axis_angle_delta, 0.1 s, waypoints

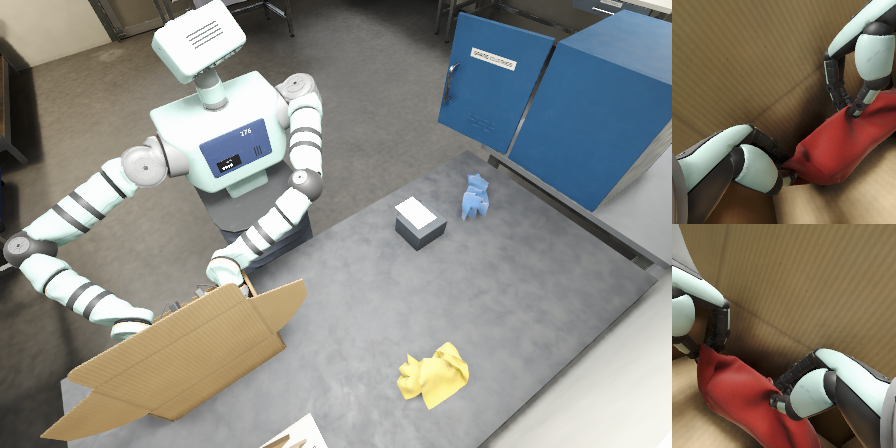R 484 -338 73, 12 36 -92, 99 6 15, 0, tips 13 33 103, 17 45 105, 3 45 104. L 473 -229 66, 14 -18 -97, -99 -1 -14, 0, tips 13 -35 103, 18 -48 105, 4 -47 104. Base. Camera 884 -138 925, -54 28 -79, 54 84 -7

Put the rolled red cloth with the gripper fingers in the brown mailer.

right position: 0.0 0.0 0.0; rotation: -0.62 0.77 0.14 0.6; thumb: 0.1 0.8 -0.3; index: -0.1 -0.6 -0.3; middle: 0.0 -0.1 -0.2
left position: -0.1 0.0 0.0; rotation: -0.94 0.09 -0.33 0.4; gripper: 0.0; thumb: 0.0 0.3 0.1; index: 0.0 0.0 -0.1; middle: 0.0 -0.3 0.1
base: 0.0 0.0 0.0
